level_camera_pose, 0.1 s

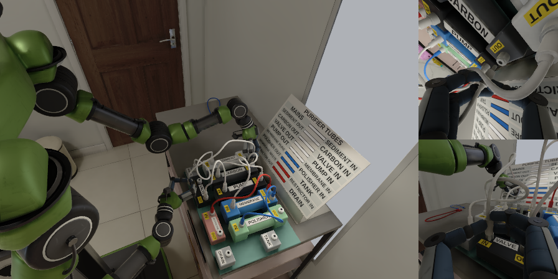R -71 787 579, 63 -12 77, 77 -8 -64, 4, tips 0 -10 125, 12 11 130, -12 12 131. L 205 778 680, 20 68 -70, 59 49 64, 0, tips 0 7 126, 12 -14 131, -12 3 126. Base. Camera 1757, 1 70 72, 100 -1 0
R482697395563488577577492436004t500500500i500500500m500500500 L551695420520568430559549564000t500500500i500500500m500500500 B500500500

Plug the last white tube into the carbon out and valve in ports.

R482697395563488577577492436000t500519485i500481488m500480487 L552696420519572433559546566000t500481483i500524486m500508493
